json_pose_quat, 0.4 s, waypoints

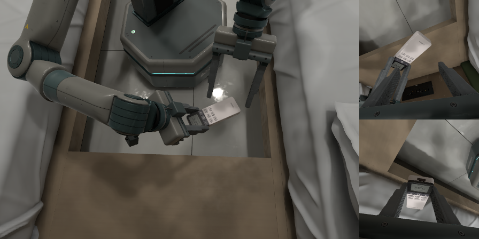R 578 -378 211, 19 57 -80, -95 31 0, 53. L 608 -298 289, 27 -45 -85, 86 50 0, 90. Camera 751 -549 849, -31 19 -93, 67 74 -7
{"right": {"position": [0.578, -0.378, 0.211], "rotation": [0.257, -0.556, 0.768, 0.188], "gripper": 0.053}, "left": {"position": [0.608, -0.298, 0.289], "rotation": [0.238, 0.479, 0.834, -0.135], "gripper": 0.090}}

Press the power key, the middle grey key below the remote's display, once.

{"right": {"position": [0.598, -0.463, 0.159], "rotation": [0.278, -0.473, 0.821, 0.160], "gripper": 0.042}, "left": {"position": [0.579, -0.248, 0.311], "rotation": [0.236, 0.480, 0.834, -0.135]}}
